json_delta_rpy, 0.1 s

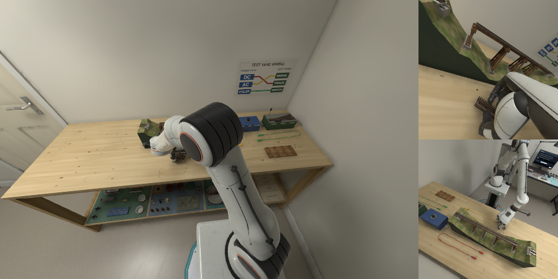R 585 284 5, 0 0 -100, 91 -42 0, 11, tips 24 44 154, 25 89 156, 9 62 97, -14 59 86, -30 57 78. Base. Camera 22 150 726, 69 -7 -72, -10 -99 0

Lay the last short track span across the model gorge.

{"arm": {"position": {"x": -0.1, "y": 0.0, "z": 8.5}, "grip": 0.00}}
